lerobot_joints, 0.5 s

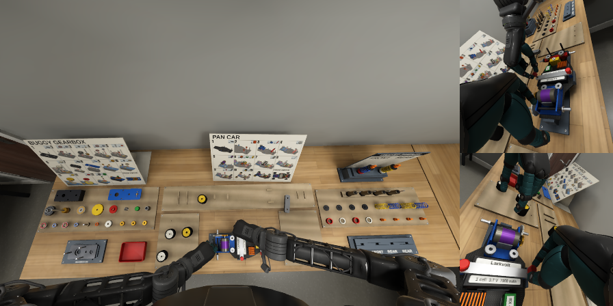R joints 4 50 -79 124 1 -40 19, 157 -49 81, 0 0 -100, 38 92 0, 4, tips 15 33 124, 16 59 126, 7 44 64, -10 42 57. L joints -8 60 -83 134 -29 -44 47, 80 93 111, 0 0 -100, -58 82 0, 37, tips 15 -11 124, 15 -83 125, 6 -44 74, -10 -40 66. Torso joints 657. Base. Head 0 69. Camera 216 0 887, 36 0 -93, 0 -100 0
{"right_j1.pos": 4.4, "right_j2.pos": 50.1, "right_j3.pos": -79.3, "right_j4.pos": 124.4, "right_j5.pos": 1.2, "right_j6.pos": -39.8, "right_j7.pos": 19.0, "right_grip.pos": 4, "right_thumb_x.pos": 15.2, "right_thumb_y.pos": 32.9, "right_thumb_z.pos": 124.3, "right_index_x.pos": 15.6, "right_index_y.pos": 58.8, "right_index_z.pos": 125.7, "right_middle_x.pos": 6.8, "right_middle_y.pos": 44.5, "right_middle_z.pos": 64.4, "right_ring_x.pos": -9.9, "right_ring_y.pos": 42.3, "right_ring_z.pos": 57.1, "left_j1.pos": -8.2, "left_j2.pos": 60.2, "left_j3.pos": -83.0, "left_j4.pos": 134.0, "left_j5.pos": -29.4, "left_j6.pos": -44.4, "left_j7.pos": 47.0, "left_grip.pos": 38, "left_thumb_x.pos": 14.6, "left_thumb_y.pos": -11.5, "left_thumb_z.pos": 124.4, "left_index_x.pos": 14.7, "left_index_y.pos": -82.5, "left_index_z.pos": 125.5, "left_middle_x.pos": 6.2, "left_middle_y.pos": -43.5, "left_middle_z.pos": 74.0, "left_ring_x.pos": -9.7, "left_ring_y.pos": -40.1, "left_ring_z.pos": 65.7, "t1.pos": 656.8, "forward.pos": 0.0, "left.pos": 0.0, "turn_left.pos": 0.0, "pan.pos": -0.1, "tilt.pos": 68.8}

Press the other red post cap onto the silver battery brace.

{"right_j1.pos": 4.2, "right_j2.pos": 49.5, "right_j3.pos": -79.2, "right_j4.pos": 122.0, "right_j5.pos": 0.9, "right_j6.pos": -38.1, "right_j7.pos": 19.0, "right_grip.pos": 0, "right_thumb_x.pos": 15.4, "right_thumb_y.pos": 37.2, "right_thumb_z.pos": 123.1, "right_index_x.pos": 15.8, "right_index_y.pos": 54.1, "right_index_z.pos": 124.3, "right_middle_x.pos": 6.8, "right_middle_y.pos": 44.4, "right_middle_z.pos": 67.4, "right_ring_x.pos": -9.7, "right_ring_y.pos": 42.2, "right_ring_z.pos": 58.8, "left_j1.pos": -8.1, "left_j2.pos": 60.2, "left_j3.pos": -83.0, "left_j4.pos": 134.0, "left_j5.pos": -29.4, "left_j6.pos": -44.4, "left_j7.pos": 47.0, "left_grip.pos": 38, "left_thumb_x.pos": 14.6, "left_thumb_y.pos": -11.7, "left_thumb_z.pos": 124.4, "left_index_x.pos": 14.8, "left_index_y.pos": -82.8, "left_index_z.pos": 125.5, "left_middle_x.pos": 6.3, "left_middle_y.pos": -43.7, "left_middle_z.pos": 74.1, "left_ring_x.pos": -9.8, "left_ring_y.pos": -40.0, "left_ring_z.pos": 65.8, "t1.pos": 656.8, "forward.pos": 0.0, "left.pos": 0.0, "turn_left.pos": 0.0, "pan.pos": -0.3, "tilt.pos": 68.8}
